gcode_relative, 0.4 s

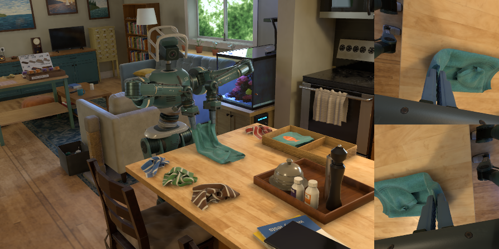R 363 -74 139, 16 10 -98, -99 1 -16, 6. L 361 64 137, 16 -12 -98, 99 1 16, 4. Base. Camera 1938 -1211 843, -77 54 -33, 58 81 -5

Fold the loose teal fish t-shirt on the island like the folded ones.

T1 G91 G1 X53.5 Y-0.1 Z12.0 A0.1 B2.8 C0.5 S3.2
T2 G91 G1 X55.0 Y-0.6 Z11.6 A0.0 B2.8 C-0.1 S1.9
